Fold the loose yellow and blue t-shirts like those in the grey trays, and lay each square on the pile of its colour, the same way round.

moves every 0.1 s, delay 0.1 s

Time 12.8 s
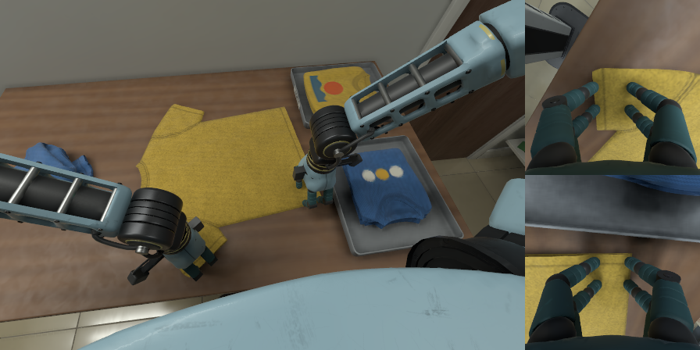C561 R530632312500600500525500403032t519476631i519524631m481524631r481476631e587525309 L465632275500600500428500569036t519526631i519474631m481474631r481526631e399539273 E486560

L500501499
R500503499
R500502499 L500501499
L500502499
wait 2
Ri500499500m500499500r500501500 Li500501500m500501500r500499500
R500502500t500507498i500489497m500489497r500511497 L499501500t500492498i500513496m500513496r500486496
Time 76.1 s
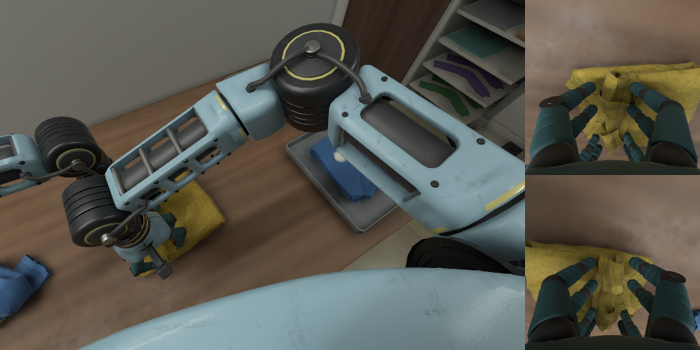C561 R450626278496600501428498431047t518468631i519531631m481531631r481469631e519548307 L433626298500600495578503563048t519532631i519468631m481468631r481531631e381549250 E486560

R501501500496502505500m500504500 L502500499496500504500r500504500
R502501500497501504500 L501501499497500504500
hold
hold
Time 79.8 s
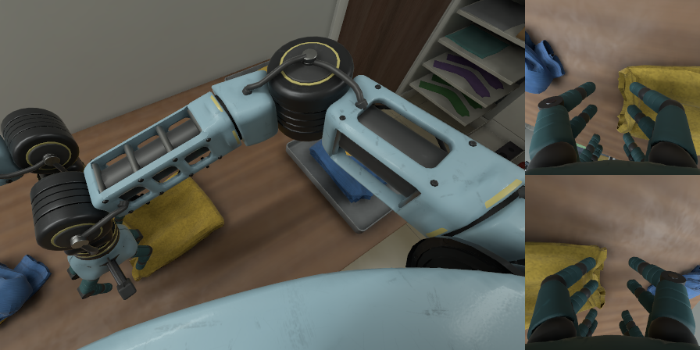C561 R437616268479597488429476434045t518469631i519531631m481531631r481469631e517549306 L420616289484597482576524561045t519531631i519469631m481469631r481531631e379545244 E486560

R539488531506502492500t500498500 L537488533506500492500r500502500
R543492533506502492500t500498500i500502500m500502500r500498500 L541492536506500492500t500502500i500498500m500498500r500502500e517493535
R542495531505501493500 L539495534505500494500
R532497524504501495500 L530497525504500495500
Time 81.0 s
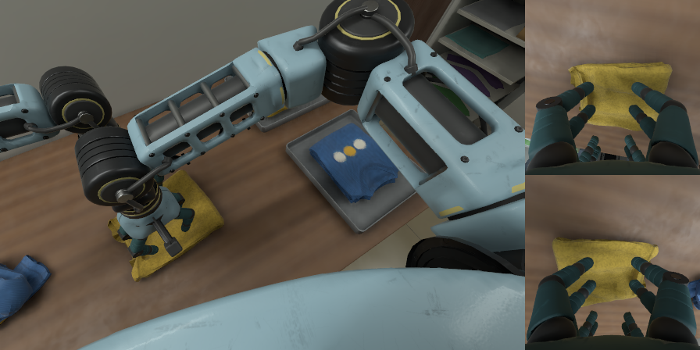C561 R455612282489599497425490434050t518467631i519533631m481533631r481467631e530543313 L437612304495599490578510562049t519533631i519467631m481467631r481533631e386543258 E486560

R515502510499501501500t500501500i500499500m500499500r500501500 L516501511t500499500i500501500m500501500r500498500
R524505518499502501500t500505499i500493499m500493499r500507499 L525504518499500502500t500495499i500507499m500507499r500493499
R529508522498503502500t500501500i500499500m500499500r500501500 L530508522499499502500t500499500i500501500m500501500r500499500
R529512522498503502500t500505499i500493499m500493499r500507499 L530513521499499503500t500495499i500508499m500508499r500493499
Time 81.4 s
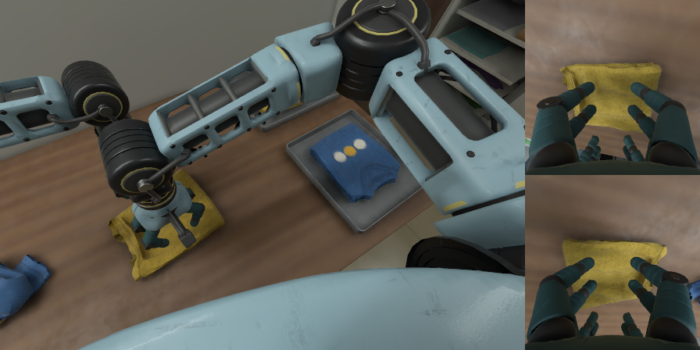C561 R461614288488599496424488436044t518470631i519530630m481529630r481471630e538543316 L444614310493599489577512562043t519530630i519471630m481470630r481529631e392543266 E486560

R526516520498503502500t500499501i500502501m500502501r500498501 L527516518499500503500t500501501i500498501m500498501r500502501
R522521517498502502500 L523521513498500503500
R518524514497501503500 L518524510498500503500
R514525510497500503500t500499500 L513525507498500503500t500501500m500498500r500502500
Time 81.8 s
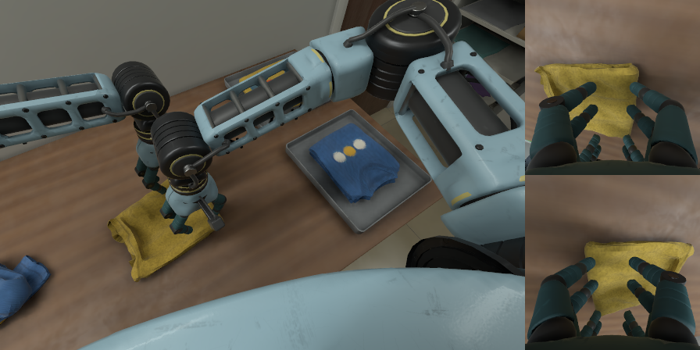C561 R469621294485599493423483438045t518469631i519531631m481530631r481470631e548547319 L452621315489598486576517562045t519531631i519470631m481469631r481530631e401547275 E486560

R510523507498500503500r500499500 L509522504499500503500
R505515504 L505515501
L502507500500500501500
hold
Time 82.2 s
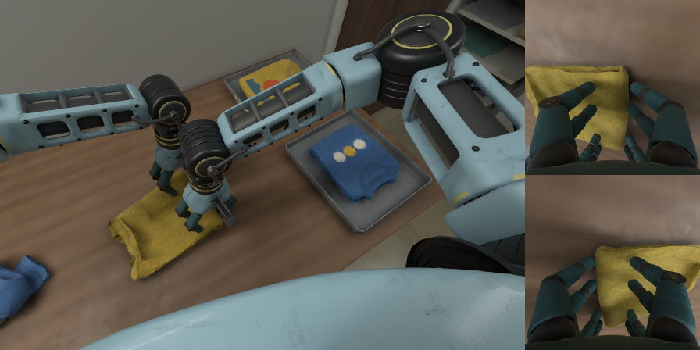C561 R471627296482598491424480439046t518469631i519531631m481531631r481469631e551551319 L454627317486598485576520562046t519531631i519469631m481469631r481531631e405550278 E486560

hold
R501500499
hold
R501501499 L500501499
R500504499 L500504498
R500507499 L499508497500500499500
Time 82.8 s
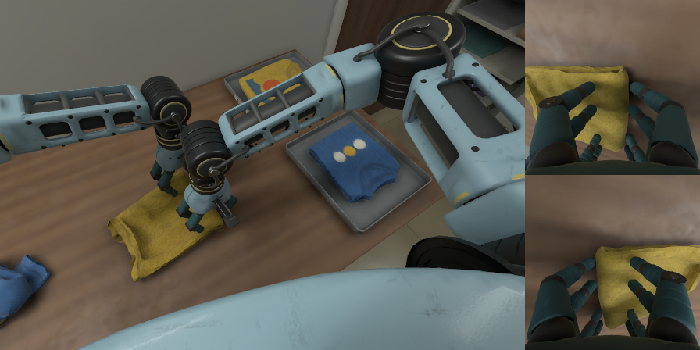C561 R471627296482598491424480439046t518469631i519531631m481531631r481469631e552551319 L454627317486598485576520562046t519531631i519469631m481469631r481531631e405550278 E486560

R500509499 L499509497
R500508499 L499508498
hold
hold
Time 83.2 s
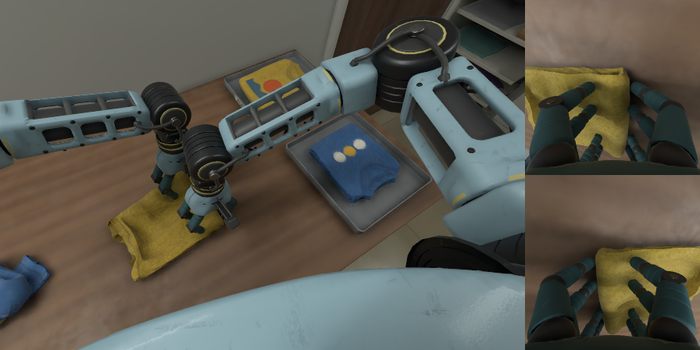C561 R471630296482598491424480439046t518469631i519531631m481531631r481469631e551553319 L453630316487598485576520562046t519531631i519469631m481469631r481531631e404552278 E486560

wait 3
R501500499 L500500499
R501502499 L500501499
R501503499 L500502499
R500503499 L500502499
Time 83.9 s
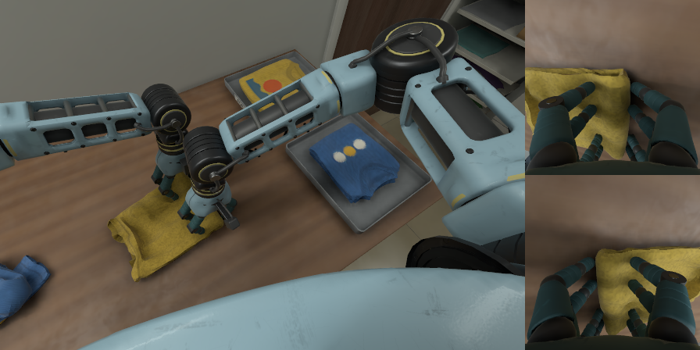C561 R471631296482598491424480439046t518469631i519531631m481531631r481469631e551553319 L453631316487598485576520562046t519531631i519469631m481469631r481531631e404552278 E486560

R500503499 L501502499
R500503499 L501503499
hold
R500503499499500500500 L500502499
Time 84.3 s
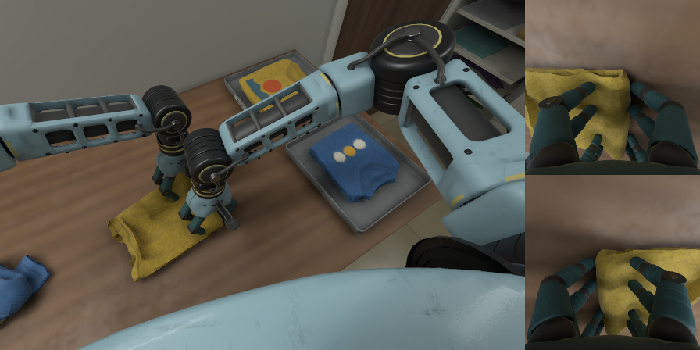C561 R471632296482598491424481439046t518469631i519531631m481531631r481469631e551553319 L453632316487598485576520562046t519531631i519469631m481469631r481531631e404552278 E486560

hold
R500502499i500500499 L500502499
hold
Rm500500499
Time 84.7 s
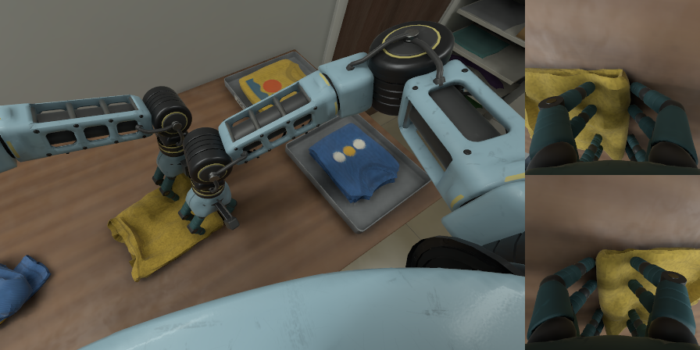C561 R471632296483598490424480439046t518469631i519531630m481531631r481469631e550553319 L453632316487598485576519562046t519531631i519469631m481469631r481531631e404552279 E486560

Li500499499
hold
Rm500501500 Lm500500501
hold
Ri500500501
Lt500502501i500500501
R500502499500500501500m500499500r500501499 Lt500500501m500502500r500499500
R501502499499500502500t500506499i500490499m500490499r500511498 L500502499499500501500t500494499i500509499m500510498r500491498
R501502500498500503500t500513497i500480495m500480496r500521495 L500503499498500502500t500487497i500519496m500520495r500480495
R501502500498500503500t500523493i500468488m500468489r500532488 L500502499497500503500t500478493i500532489m500532488r500468489
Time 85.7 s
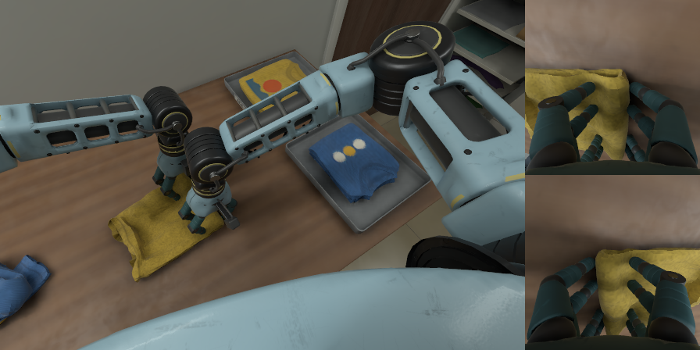C561 R471632296481598489424479439034t518474630i519524630m481524630r481477630e551554320 L453632316487598485576520562034t519525630i519475630m481476630r481524630e405552279 E486560

R501501500498500503500t500528489i500461480m500461480r500538480 L501501500497500503500t500472489i500540480m500540479r500461480
R502501500498500503500t500519493i500474487m500474487r500525487 L501500500497500503500t500481493i500527487m500527487r500474488
R502502500498500503500t500512497i500484493m500482492r500518492 L502502500497500503500t500489497i500516493m500519491r500482492
R502502500498500503500t500506500i500491498m500490497r500510497 L502502500498500503500t500495500i500509497m500511496r500490497
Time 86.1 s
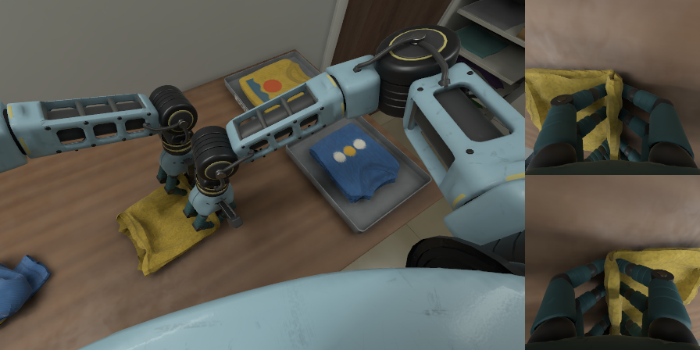C561 R471632296478597487425475439006t518488627i519509626m481511627r481490626e554555320 L453632316483597481575525561005t519511626i519490626m481489627r481510627e408553280 E486560

R501502500497500503500t500498503i500502503m500501502r500498503 L501502500498500503500t500503503i500498502m500499501r500502502
R501502500497500503500t500492503i500510504m500509504r500490504 L501501499498500503500t500509504i500491504m500491503r500510504
R501502499497500503500t500494503i500509504m500507504r500492504 L501502499497500503500t500507503i500492504m500493503r500508504
R501502499498500503500i500508503m500507503r500493503 L500502499497500503500t500505502i500493504m500493503r500507503
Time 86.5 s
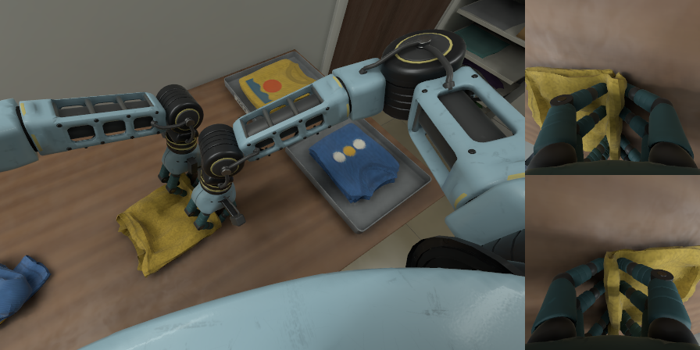C561 R472632297474595484426470440015t518485629i519516630m481516630r481484630e557556320 L454632317480596478574529560016t519516630i519484630m481484630r481517630e410553282 E486560

R501503500498500503500t500496502i500502501m500502501r500498501 L500503500498501503500t500503502i500496502r500502501
R501503500498500503500t500506499i500487496m500487496r500512496 L501503500498501503500t500493498i500514495m500513496r500486495
R501503500498500503500t500514494i500474488m500474488r500524489 L501503500498500503500t500483493i500529486m500528487r500472487
Rt500522489i500464478m500464478r500535479 L500502499498500502500t500476487i500539475m500539476r500463476
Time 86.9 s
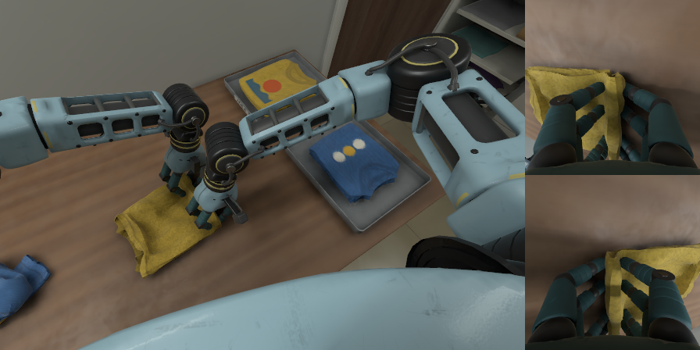C561 R472633297471594481427466441007t518489629i519512629m481512629r481489629e559558320 L454633317476594476573534559007t519511629i519488629m481488629r481510628e413554283 E486560

Ri500468480m500468480 L500501499i500533478m500533478r500469479
R501501499t500516492i500472483m500472483r500527484 L500502499t500483492i500530482m500530482r500473483
R501502499t500514493i500474485m500474485r500524486 Lt500485493i500528484m500528484r500475485
Rt500513494i500476487m500476487r500523488 Lt500486493i500526485m500526485r500476486
R500502499t500512495i500477488m500477488r500521489 Lt500487494i500525486m500525486r500478487
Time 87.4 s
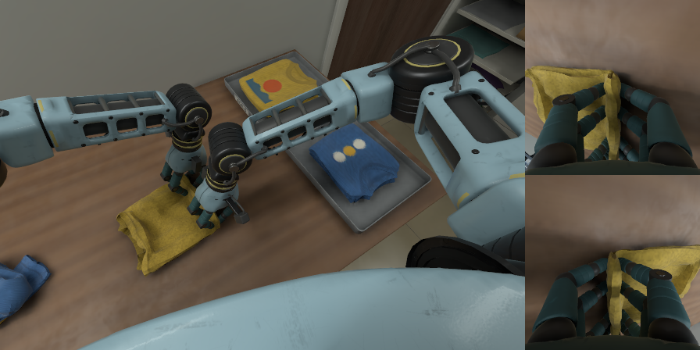C561 R472633297470593481427465441006t519490628i519511629m481511629r481490629e560558320 L454633317475594475573535559005t519510628i519488629m481488629r481509628e413554284 E486560

R500502499i500478489m500478489 Lt500488495i500524488m500523488r500479489
R500503499t500511495m500479489r500520489 L500503499i500522489m500522489r500480490
Rt500511496i500479490m500479490r500519491 Lt500489495r500481490
Rt500510496i500480490m500480490r500518491 L500502499t500490496i500521490m500521490r500482491
Ri500481491m500481491 Li500520490m500520490r500483491
Rt500513494i500475487m500476487r500523487 Lt500487494i500525487m500525487r500478488
Rt500520489i500467478m500467478r500532479 L500503499t500481490i500533479m500533479r500470480
R500502499t500521489i500465477m500466477r500533478 Lt500480488i500535477m500534477r500469478
Rt500521488m500466476r500533477 Lm500535477r500468478
L500502499t500480489
R500503500i500465476
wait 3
R501502499
L500503499
hold
hold
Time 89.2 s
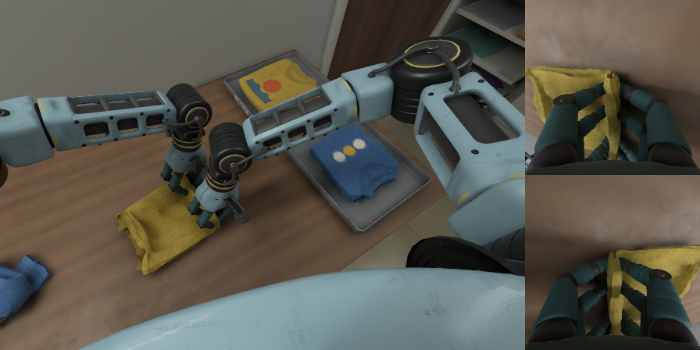C561 R472633297470593481427464441005t519490628i519511629m481511629r481491629e560558320 L454633317475594475573535559004t519509628i519488629m481488629r481508628e414554284 E486560

R500499499 L500499499
R499495499501500498500 L499495499501500498500
R498489498502500497500 L498489498502500497500
R497483497503500497500 L498483497502500497500
R496476496503500496500 L497477497503500496500
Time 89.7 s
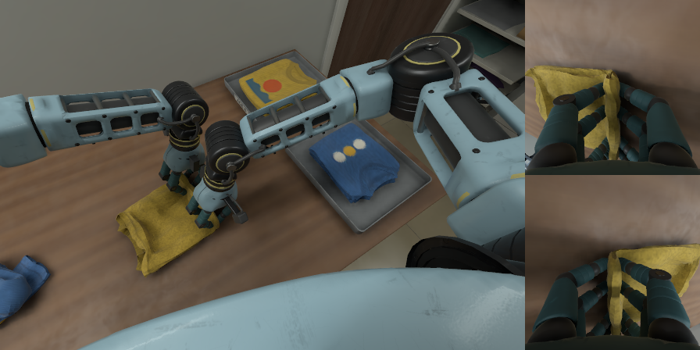C561 R471630296472594482426467441005t519490628i519511629m481511629r481491629e559556319 L453629316477595477574532559004t519509628i519488629m481489629r481509629e411552282 E486560

R496472495504500496500 L496473496503500496500
R494467494504500495500 L495468495504500495500
R493464493505500494500 L494464494504500494500m500534476r500468477
R491462491505500493500m500466476 L492461493504500494500
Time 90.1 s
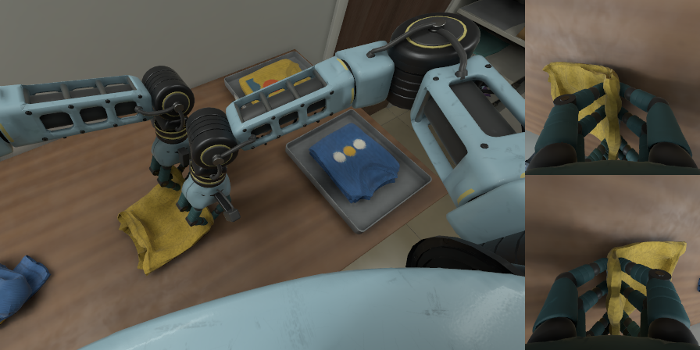C561 R470619295477597487425474440005t519490628i519511629m481511629r481490629e554549319 L452619315483597481575525561004t519509628i519489629m481489629r481509629e404547278 E486560

R489461490505500494500 L489461491504500494500
R487461489505500494500 L488461489504500494500
R488461489505499494500i500466477 L487461489504500494500
R489461491505500494500 L489461491504500495500
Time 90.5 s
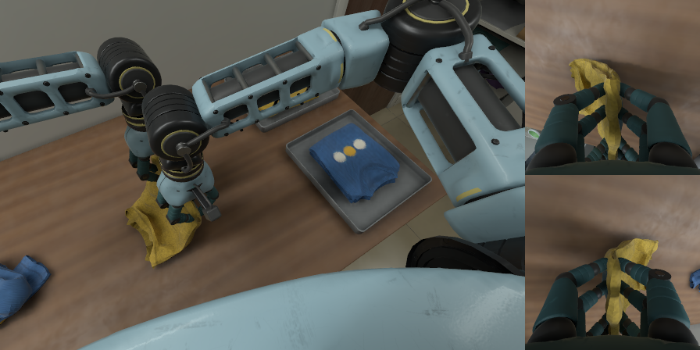C561 R466606292485599493423484438005t519490628i519510629m481511629r481490629e546541318 L448606312490599487577516562004t519509628i519489629m481489629r481509629e396541270 E486560

R491461493504500494500 L491460494504500495500
R494459497504500495500 L494458498504500495500t499479488
R496457501504500496500 L496456501504500496500
R498455504504500496500 L497455504504500496500
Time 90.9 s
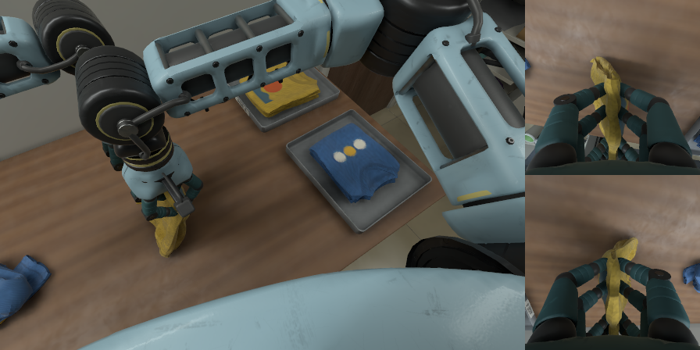C561 R463591291491600498422492437005t519490629i519510629m481510629r481490629e541533315 L445591312496600492578508562004t519509628i519489629m481489629r481509629e391537264 E486560

R498455506504500496500 L498455506504500497500t500479488e499483492
R498459507504500496500 L497459508504500497500
R497465509505500497500 L497465509504500497500
R497474512504501498500 L498475512503501498500
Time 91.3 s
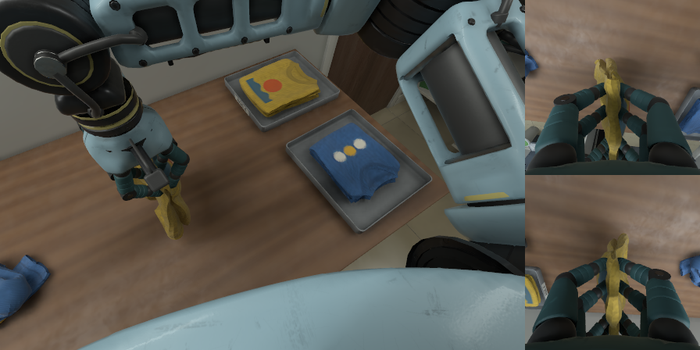C561 R462576294496600503422498437005t519489629i519510629m481510629r481490629e538525312 L444576314500600497578502563004t519509628i519489629m481489629r481509629e391531262 E486560

R498483515 L499482515503502499500
R500488520502502501500 L501488520
R503490524502502501500 L504490525502502501500
R504491529502503501500 L506491531502502502500
